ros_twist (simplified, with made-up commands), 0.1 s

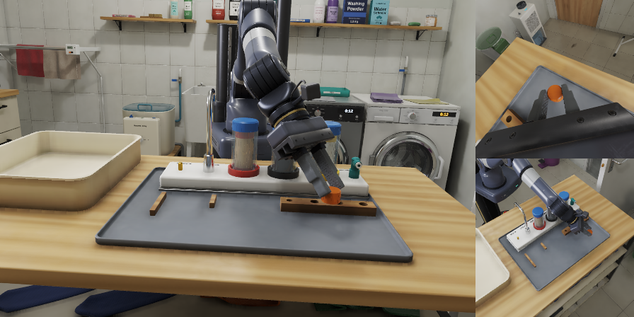R 812 -46 99, 59 35 -73, 50 -87 0, 29. Camera 1370 -334 318, -93 22 -28, 22 98 3

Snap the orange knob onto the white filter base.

twist: {linear: {x: -0.108, y: -0.201, z: 0.051}, angular: {x: 0.00, y: 0.00, z: 0.00}}
gripper: {position: 0.000}
